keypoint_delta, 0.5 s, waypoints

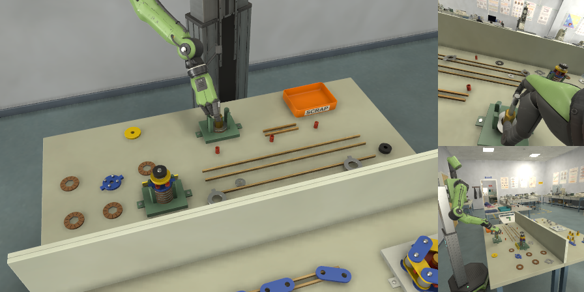R -9 868 981, 35 94 1, 6 -1 -100, 36, tips 15 12 111, 15 83 114, 6 45 64, -11 42 57. Base. Camera 1749, -1 72 69, 100 1 0

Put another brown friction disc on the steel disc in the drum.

R499438490480501518505501513t500499502i500500501m500499510r500498509 B500500500
